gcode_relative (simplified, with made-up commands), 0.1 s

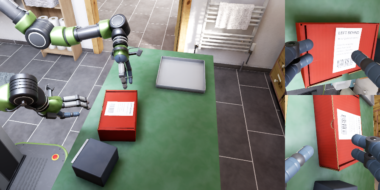R 530 -51 125, 65 46 -60, 66 3 75, 54, tips 0 -36 145, 12 35 147, -12 35 147. L 686 91 146, 18 -44 -88, -3 -89 45, 55, tips 0 36 146, 12 -35 147, -12 -36 147. Base. Camera 806 -577 737, -6 71 -70, 100 8 0

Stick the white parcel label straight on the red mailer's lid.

M2
